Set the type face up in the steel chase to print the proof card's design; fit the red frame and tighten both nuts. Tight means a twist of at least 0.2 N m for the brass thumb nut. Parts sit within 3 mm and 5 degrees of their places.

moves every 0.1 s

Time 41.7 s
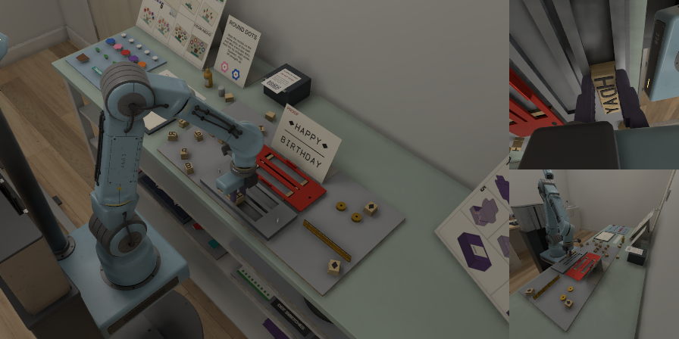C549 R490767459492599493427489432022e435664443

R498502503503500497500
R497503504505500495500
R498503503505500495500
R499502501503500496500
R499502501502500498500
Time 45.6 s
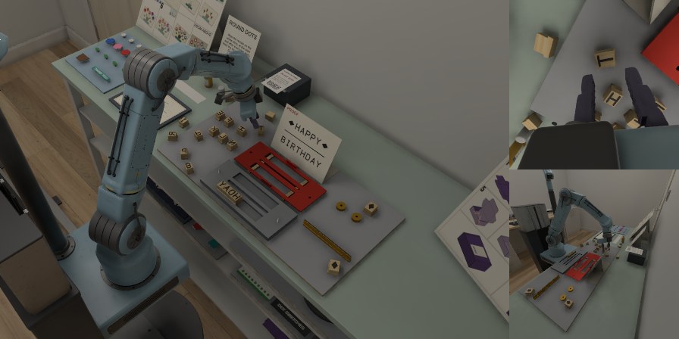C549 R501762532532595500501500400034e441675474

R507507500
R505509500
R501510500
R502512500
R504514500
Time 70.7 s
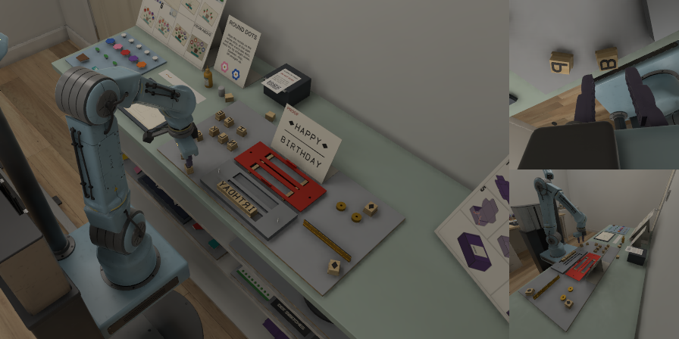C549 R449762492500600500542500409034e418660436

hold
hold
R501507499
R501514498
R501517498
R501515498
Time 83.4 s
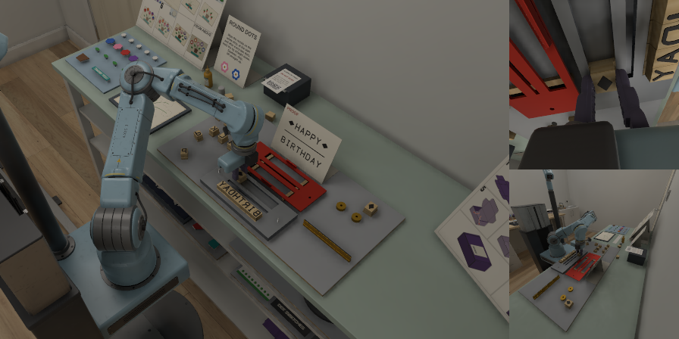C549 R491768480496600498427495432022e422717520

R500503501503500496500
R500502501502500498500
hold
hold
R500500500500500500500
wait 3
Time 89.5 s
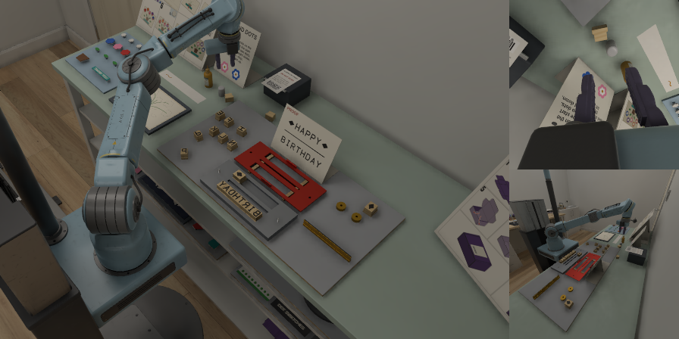C549 R480741573500600500404500473034e419716527

R500481500e500481501
R500480500e500479500
R500481500e500480500
R500483500e499483501
R500488500e498487502
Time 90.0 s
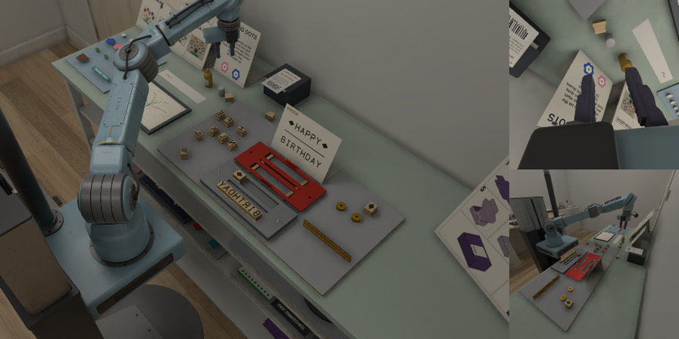C549 R480731573500600500404500473034e418706527

R500495500
hold
hold
hold
hold
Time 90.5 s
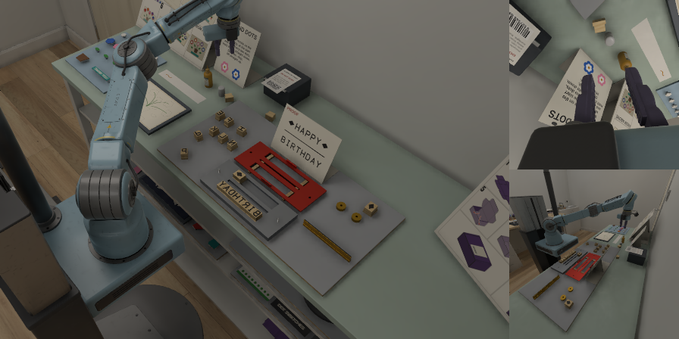C549 R480730573500600500404500473034e418704528

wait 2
R502501499500501500500
R504502497499501501500
R505503495498501501500e503495498
R506503494498501502500e505491497
R507504492498501502500e506493498
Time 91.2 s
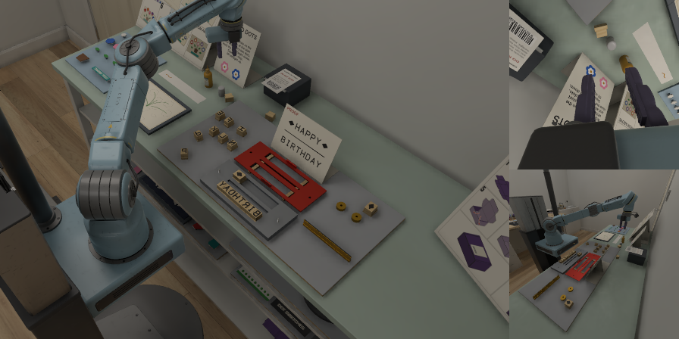C549 R482731571498600498403498474034e420703527

R509506491498502502500e507493498
R509507491497502503500e508491496
R509507489497501503500e510488497
R510508489496501503500e509489495
R508509490496500503500e510489495
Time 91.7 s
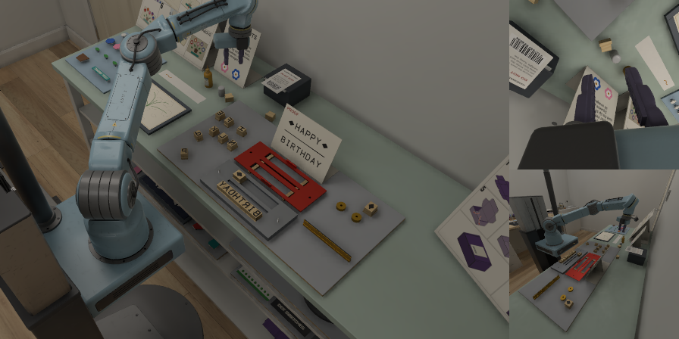C549 R487735566493599493403491477034e424698525

R508509489497500503500e510488495
R506508489497499503500e510485494
R505508491497498503500e510486493
R504508493497498503500e511486493
R503507494497497502500e511485492
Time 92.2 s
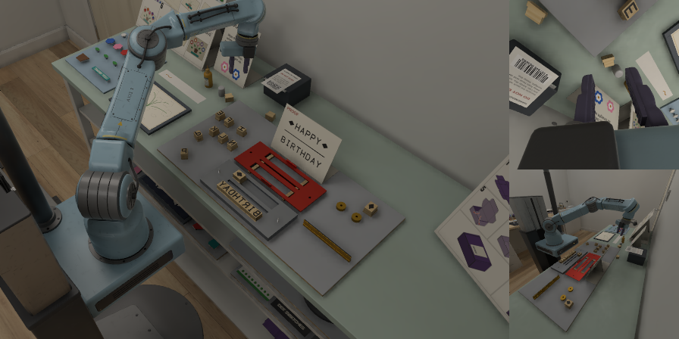C549 R490740561487598486404484476034e430691522

R501505495498496502500e510484491
R500504497499495502500e509484491
R498503499499495501500e509484491
R497502501500494500500e508484490
R496500504501493500500e508485490
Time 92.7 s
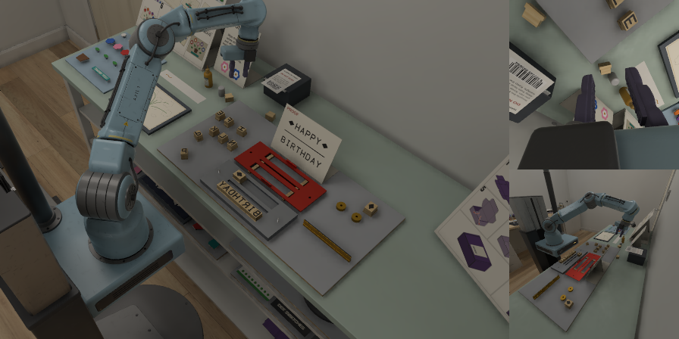C549 R490742560486598483407481467034e434682517

R495497505501493500500e508485490
R494496507502493499500e507485490
R494495508503493498500e505486490
R494493509504493498500e505486490
R494492510504493498500e505487490
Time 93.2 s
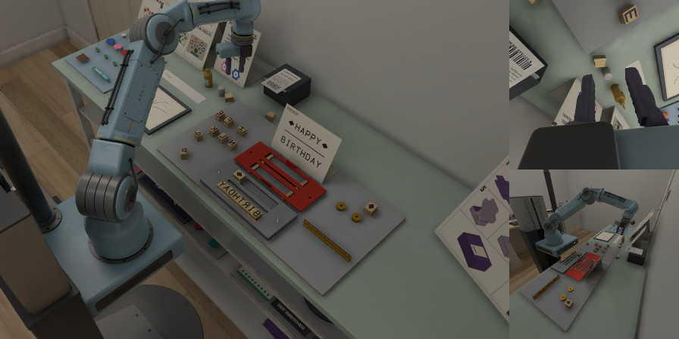C549 R487740563491599486412485454034e438674511

R493491510504493498500e504488491
R493490511504494498500e504489490
R493489510505494498500e503489491
R494489510505494498500e502490492
R494490509504495497500e502491493
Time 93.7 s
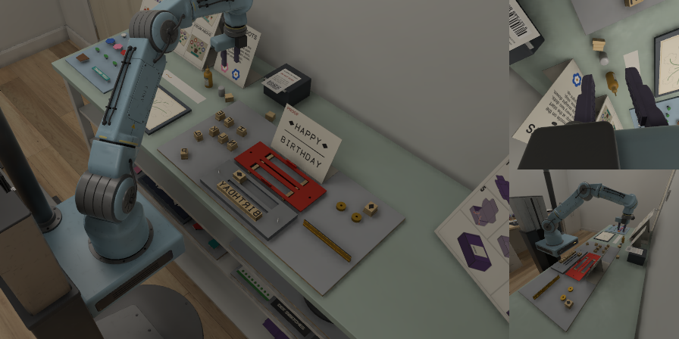C549 R483734569496600493418493443034e440668506

R494491509504496498500e501492493
R495491508504497498500e501494494
R496493506503497498500e501495495
R497494505502498499500
R498496503502499500500
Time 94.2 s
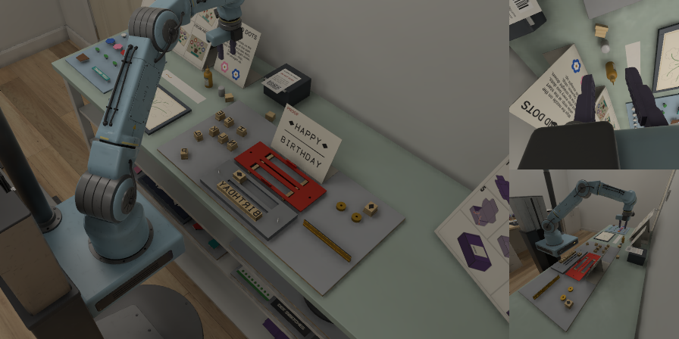C549 R481730573500600499422499438034e440665504

R499498501
hold
hold
hold
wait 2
Re501504499
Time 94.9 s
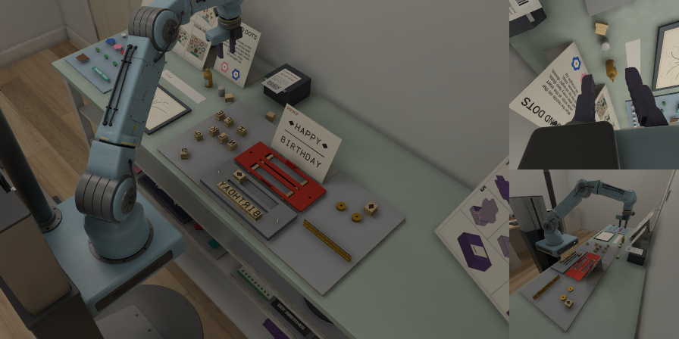C549 R480729573500600500422500438034e440665503

Re501507498
R500499500e500510498
Re499511498
Re500514499
Re500516498
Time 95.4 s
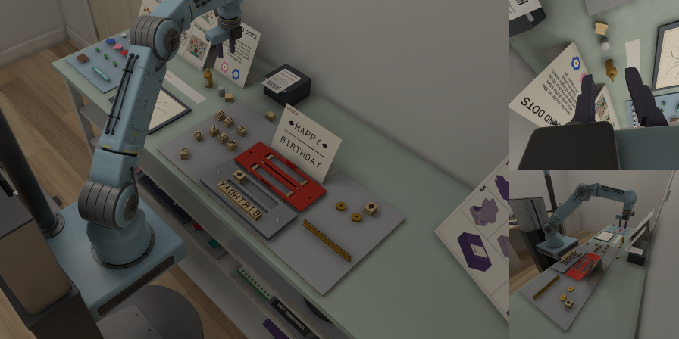C549 R480729573500600500422500438034e440670502

Re501518498
Re501519499
Re501520499
Re501521500
Re502521500
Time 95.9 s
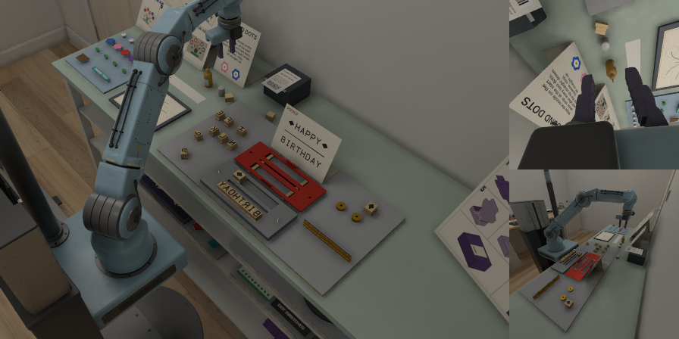C549 R480729573500600500422500438034e441681502

Re502521500
Re503522501
Re503523502
Re503524502
Re503521502
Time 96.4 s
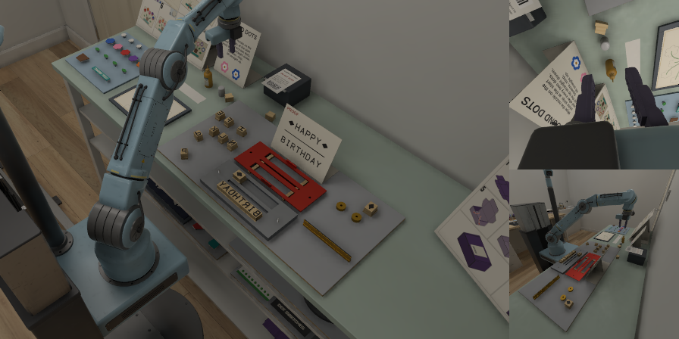C549 R480729573500600500422500438034e442693502

R500501500e503518502
Re503515502
R500501500e502512502
Re501507501
hold
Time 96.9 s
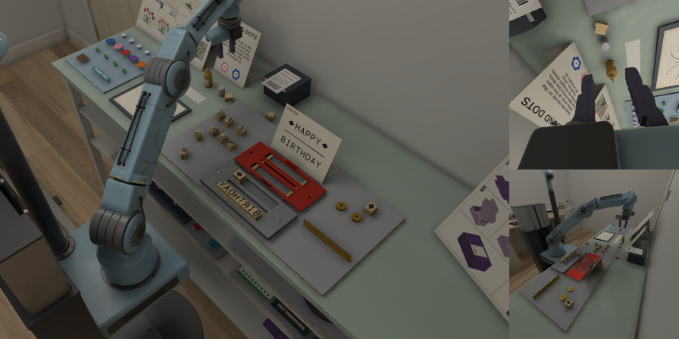C549 R480729573500600500422500438034e444700504

hold
R505507495499497499500
R510513490499492499500
R515516487499482498500
R518518485498471497500
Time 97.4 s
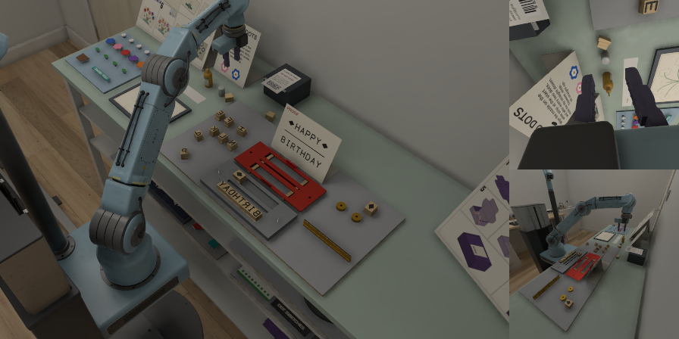C549 R485735569502600499436501423034e443696500

R519520483497464497500
R520521482497462496500
R521522482498461495500
R520522483499460495500
R521522483499460495500
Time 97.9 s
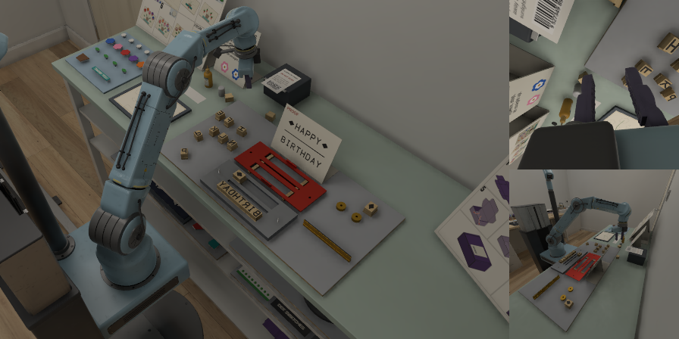C549 R496747559511599501505500400034e446689492

R520521483500460495500
R520522483501460495500
R519522484501461495500
R516521487501465496500
R513519489502470497500
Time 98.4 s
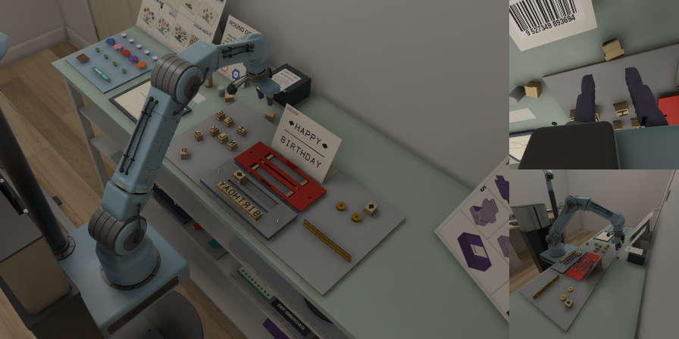C549 R506759551514598512569499428034e454685481

R509516492502479498500
R504514496501488499500
R501508499500494500500
hold
hold
R500500500
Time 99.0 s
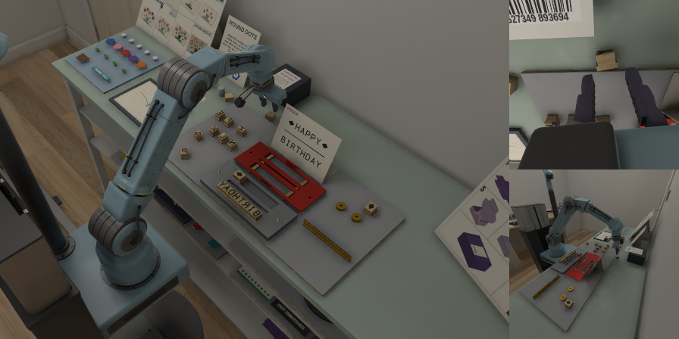C549 R508764550513598516580499440034e458685478

R501502500
R502510501501501500500
R503518503
R503519503
R503517503
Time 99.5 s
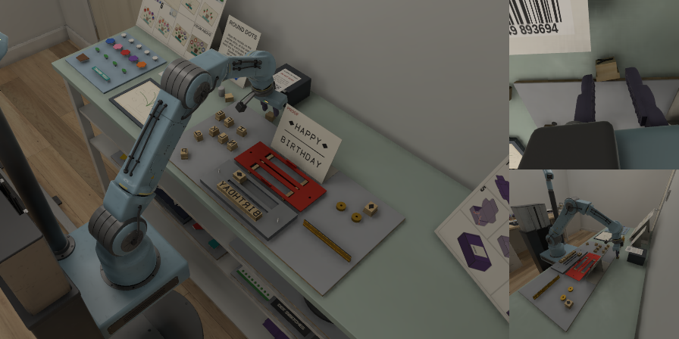C549 R509770550513598517580500440034e460687480

R503512501
R502507500
hold
R501501500
R501500500500500501478
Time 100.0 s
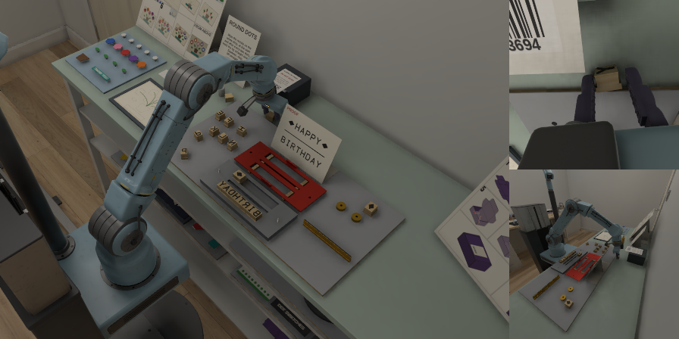C549 R510773551513598517580500439034e461689481

R500500500
hold
hold
hold
hold
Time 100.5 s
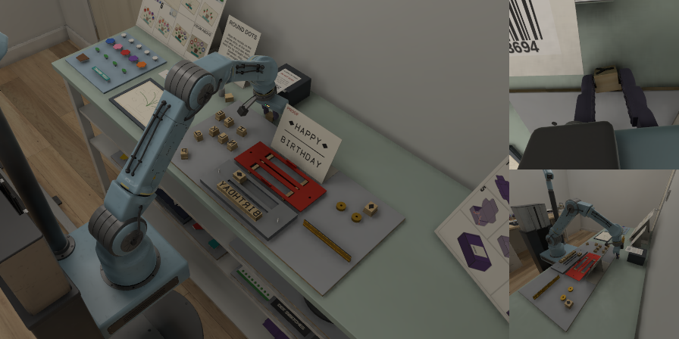C549 R510773551512598517580501439027e461689481

R500498500
R500490500
R499480499
R494471495
R488468489
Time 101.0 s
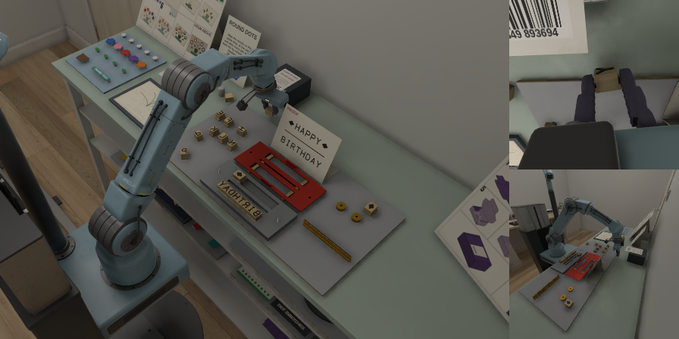C549 R509765550512598517580501439027e459686479

R477478478499500500500e483477477
R470494471
R473511473
R481522482
R490524491
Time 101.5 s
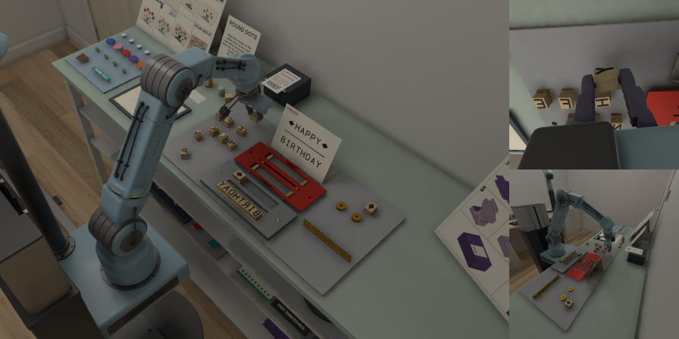C549 R496765538512598516580500439027e451676469

R497519497
R500513500
R500507500
hold
R500501500
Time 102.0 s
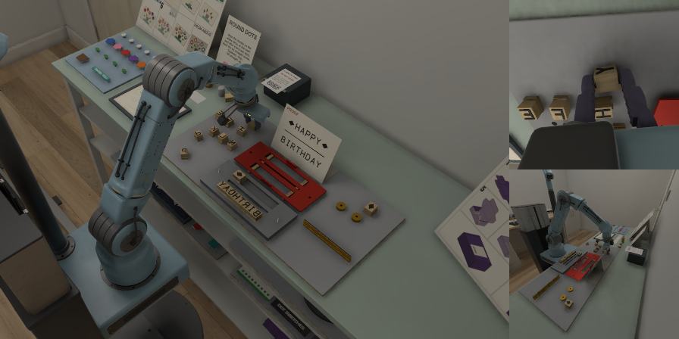C549 R496771537512598516580500439027e452677470

hold
hold
R500500500500500500510
R500500500500500500506
hold
hold
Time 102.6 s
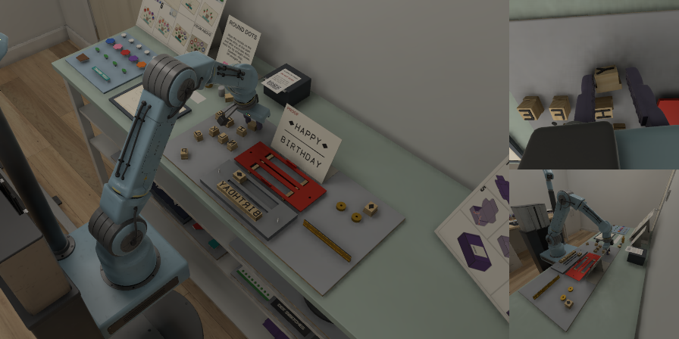C549 R495771537512598516579500439034e452677470

R500499500
R499498500
R498495501
R497489500
R498483499499500501500
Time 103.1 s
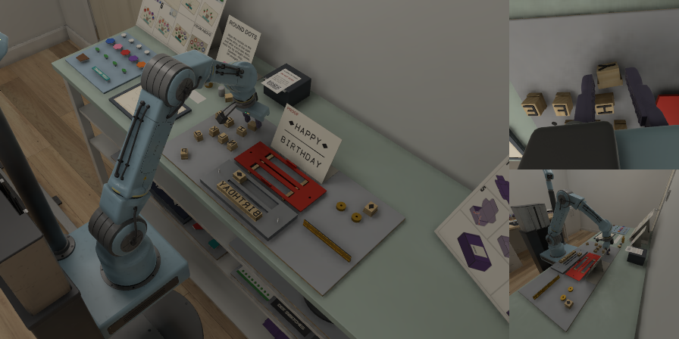C549 R495768537512598516579500439034e451676470

R499480499498500502500
R500481500495500504500
R501485501489500508500
R502491503485500511500
R503494504483500513500
